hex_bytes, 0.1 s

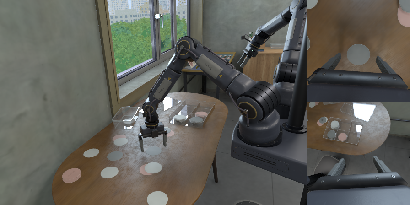R 551 335 1435, -50 86 9, 18 0 98, 88. L -39 620 961, 0 100 0, 95 0 30, 110. Base. Camera 1398, -2 37 93, 100 6 0

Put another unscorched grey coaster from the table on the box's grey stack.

8008008008008008003218017FE83C800800800000800800800
